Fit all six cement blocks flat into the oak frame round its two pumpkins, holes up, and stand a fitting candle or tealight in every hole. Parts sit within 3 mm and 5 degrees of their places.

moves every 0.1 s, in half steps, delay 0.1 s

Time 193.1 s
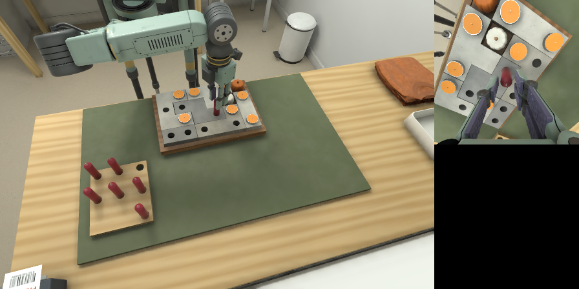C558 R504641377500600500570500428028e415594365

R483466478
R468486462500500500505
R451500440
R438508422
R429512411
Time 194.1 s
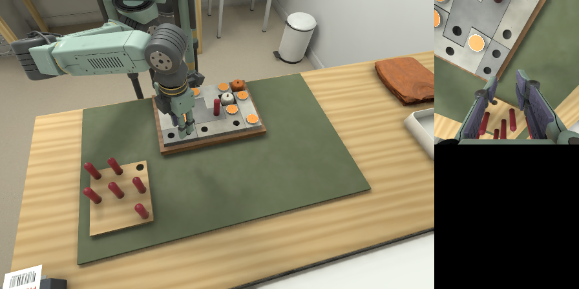C558 R477637343500600501570500428033e395603370

R422510404
R426512407
R436512418
R446510433
R463506455
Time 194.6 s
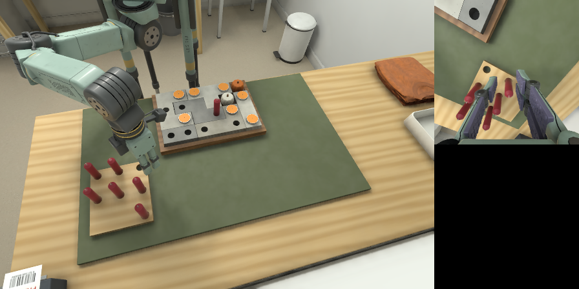C558 R456640318500600501570501428033e389604373

R478504471
R492502487
hold
hold
R500500500
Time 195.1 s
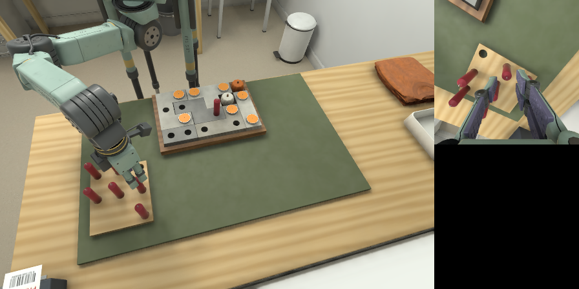C558 R451641311500600500570500428033e390605372

hold
R500510500
R502520500
R502532500
R500538500
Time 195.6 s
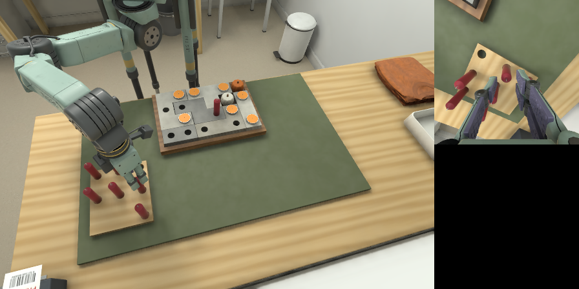C558 R451644311500600500570500428033e389606372

R500540500
R500536500
R500526500
R500516500500500500483
R500510500
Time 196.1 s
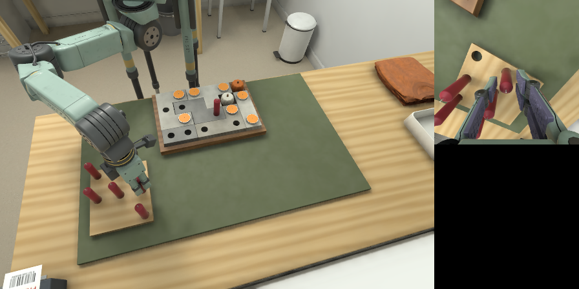C558 R451654311500600500570500428033e387611372

hold
R500502500
hold
hold
R500492500500500500496
R500480500
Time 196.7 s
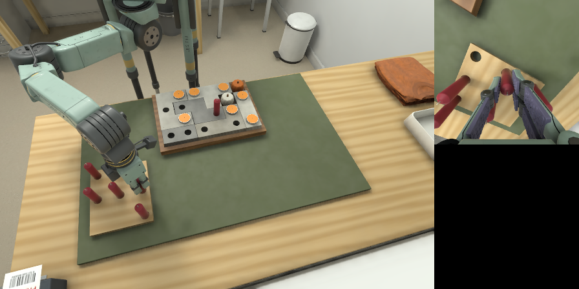C558 R451654311500600500570500428019e387611372

R500462500
R502448502
R509446509
R517452520
R534468540
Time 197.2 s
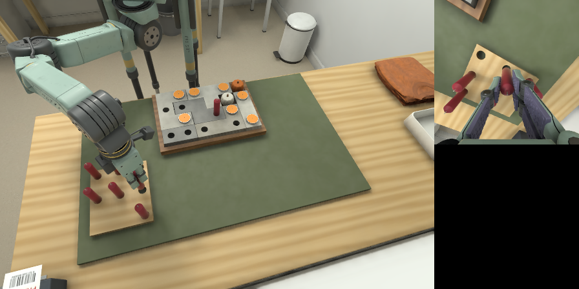C558 R452644312500600500570500428019e389606372

R551484557
R567494573
R577498586
R584500595
R584500593
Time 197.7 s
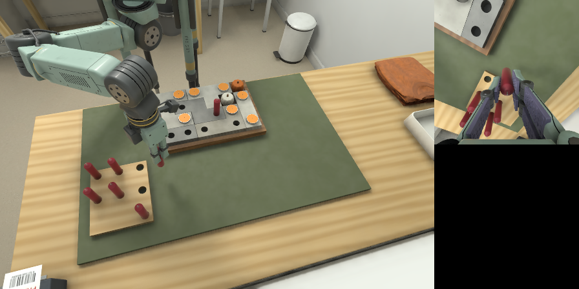C558 R467639329499600499570500428019e391601373

R584500595
R582500591
R572500581
R558502565
R543508544
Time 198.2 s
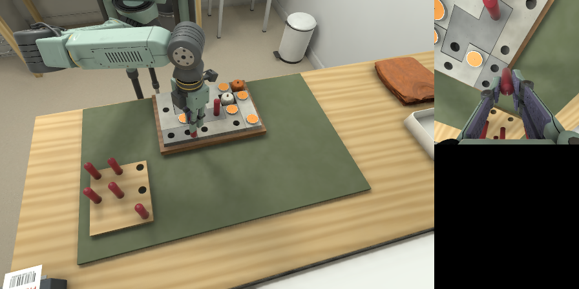C558 R488639353499600499570500428019e402596370

R526512527502500498500
R512512512
R503510504
R500506500
hold
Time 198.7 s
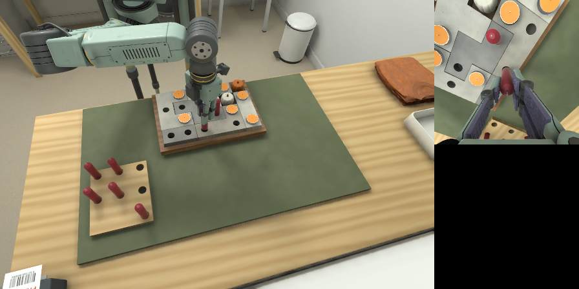C558 R495642360500600500570500428019e406596368

hold
hold
R500504500
R500508500
R500510500
R500510500
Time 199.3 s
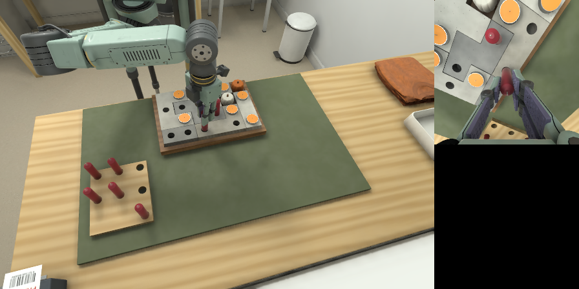C558 R495643360500600500570500428019e406596368

R500510500
R500510500
R500510500
R500510500
R500510500
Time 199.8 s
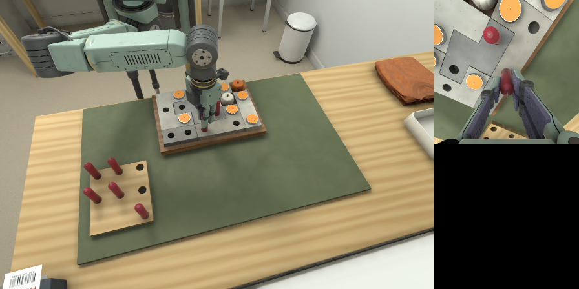C558 R495646360500600500570500428019e405597367

R500508500
R500508500
R500510500
hold
hold
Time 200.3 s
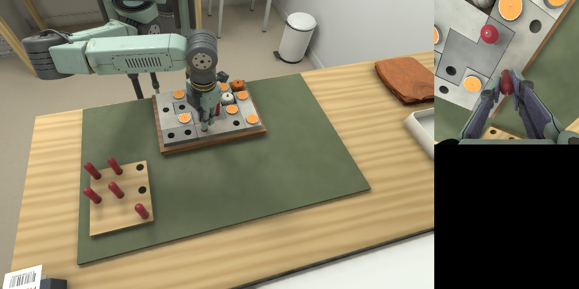C558 R495649360500600500570500428019e405599367

hold
R500500500500500500510
R500500500500500500509
hold
hold
hold
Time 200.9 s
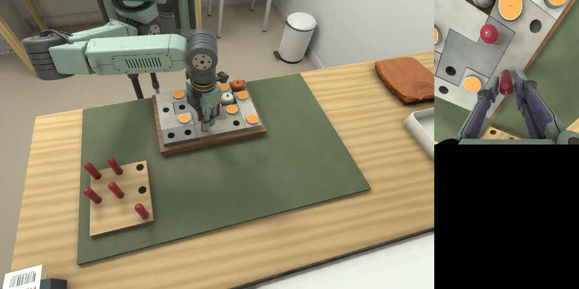C558 R495649360500600500570500428028e405599367

hold
hold
hold
R500490500
R500478500
R500460500
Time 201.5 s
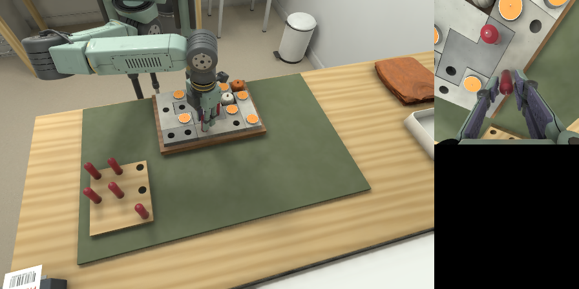C558 R495648360500600500570500428028e405598367

R498446498
R491440491
R481440482
R463454465
R442470450500500500505
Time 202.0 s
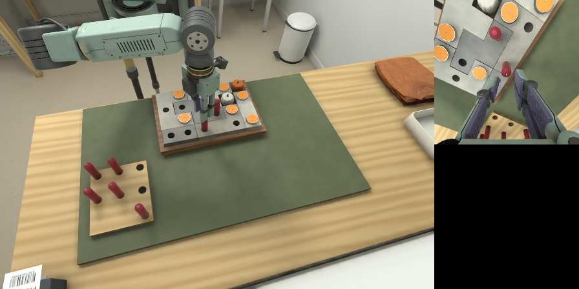C558 R492634359500600500570500428028e405593369

R426488434
R414500421
R407510416
R405518416
R407522416
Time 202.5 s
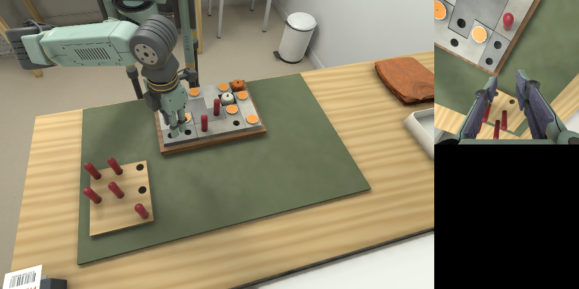C558 R472631340501600500570500428033e393598373

R407526414e468518515
R407528416e475494522
R408528418e480494517
R423524430
R437522440
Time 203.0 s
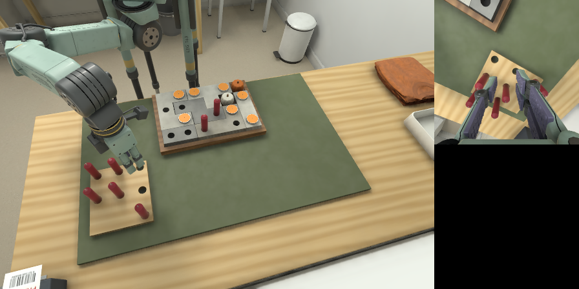C558 R447638317501600501570500428033e384602377

R456516460
R474508475
R490502489
hold
hold
